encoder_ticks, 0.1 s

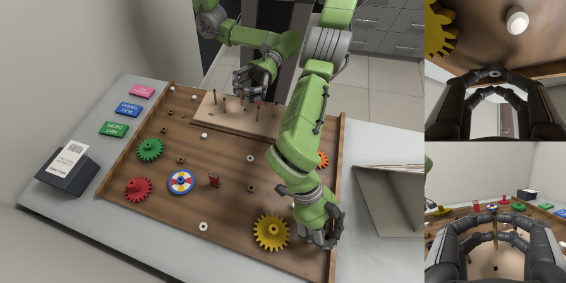R joints -76 -18 19 94 -43 -121 -143, 385 -6 129, 92 -37 -11, -37 -93 0, 3, tips 18 -10 130, 18 9 130, -18 9 131, -18 -10 130. L joints -4 33 13 48 116 100 131, 680 294 42, 22 53 -82, -92 38 0, 16, tips 18 15 146, 18 -17 147, -18 -7 143, -18 6 143. Torso joints 707. Base. Camera 838 122 596, -48 -26 -84, -35 93 -9
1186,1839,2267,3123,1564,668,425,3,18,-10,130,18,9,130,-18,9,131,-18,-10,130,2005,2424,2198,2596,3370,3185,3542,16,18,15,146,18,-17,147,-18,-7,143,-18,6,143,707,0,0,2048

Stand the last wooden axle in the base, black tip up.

1135,1861,2226,3057,1533,633,520,0,18,-6,127,18,2,127,-18,1,126,-18,-1,126,2005,2424,2198,2596,3370,3185,3542,1,18,6,143,18,-2,141,-18,-5,142,-18,4,142,707,0,0,2048
